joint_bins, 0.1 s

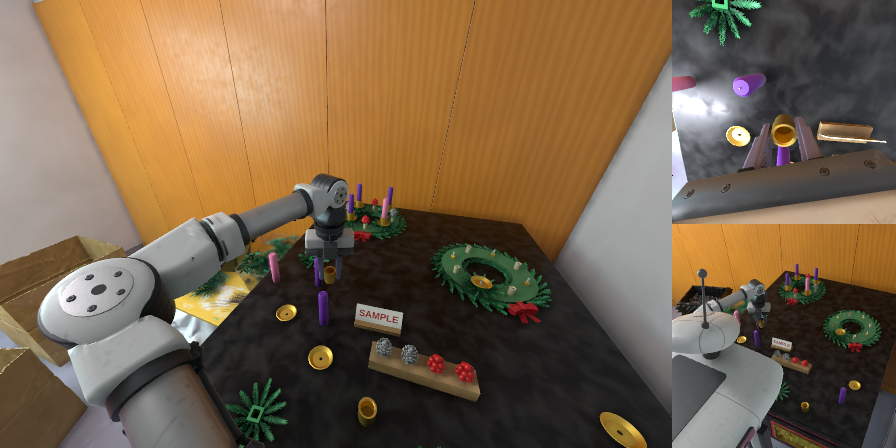R joints -77 112 82 100 68 93 -47, 688 197 96, 0 1 -100, 38 -92 -1, 30. Torso joints 667. Base. Head 19 28. Camera 256 30 487, 83 29 -47, 33 -94 0

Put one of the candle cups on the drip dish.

136 130 128 131 126 126 98 60 128 128 128 128 128 128
